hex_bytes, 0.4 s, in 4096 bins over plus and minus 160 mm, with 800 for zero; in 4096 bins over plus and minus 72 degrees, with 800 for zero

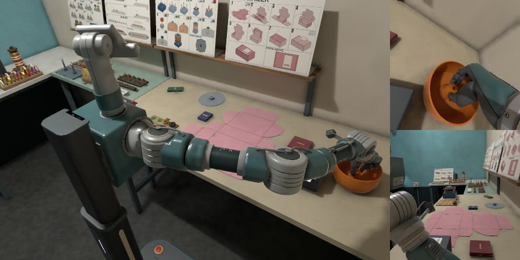R 524 782 728, 0 100 1, 81 0 59, 21, tips 15 27 124, 24 63 125, 7 65 125, -10 40 65, -21 39 58. Base. Camera 834, -6 60 80, 100 9 0

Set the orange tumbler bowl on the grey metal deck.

7F980174F800800800F2F8028297F57F97DE7F87F97F37F98017FE7E08028067DF800800800
